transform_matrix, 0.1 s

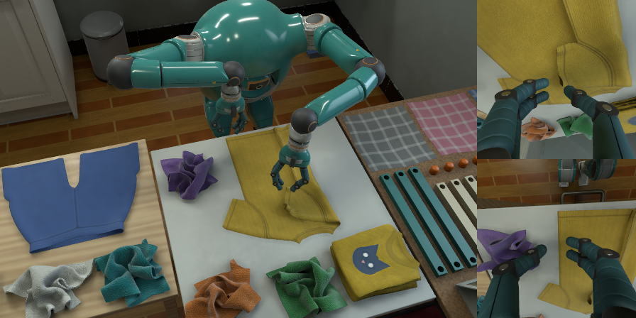R 359 -161 891, 0 -3 -100, 1 100 -3, 29, tips 0 -24 146, 12 23 147, -12 23 147. L 602 -45 863, 21 -18 -96, 56 83 -3, 22, tips 0 20 145, 12 -19 146, -12 -19 146. Base. Camera 1294 -433 1993, -58 19 -79, 29 96 2
right matrix: -1.000 0.009 -0.002 0.359 0.009 0.999 -0.035 -0.161 0.002 -0.035 -0.999 0.891; gripper: 0.029; thumb: 0.000 -0.024 0.146; index: 0.012 0.023 0.147; middle: -0.012 0.023 0.147
left matrix: -0.800 0.560 0.214 0.602 0.532 0.828 -0.177 -0.045 -0.276 -0.028 -0.961 0.863; gripper: 0.022; thumb: 0.000 0.020 0.145; index: 0.012 -0.019 0.146; middle: -0.012 -0.019 0.146
base: 0.000 0.000 0.000

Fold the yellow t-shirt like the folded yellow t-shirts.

right matrix: -1.000 0.009 -0.006 0.371 0.009 1.000 -0.016 -0.179 0.006 -0.016 -1.000 0.901; gripper: 0.030
left matrix: -0.714 0.670 0.203 0.591 0.658 0.741 -0.131 -0.034 -0.238 0.041 -0.970 0.868; gripper: 0.025; thumb: 0.000 0.022 0.146; index: 0.012 -0.021 0.146; middle: -0.012 -0.021 0.146
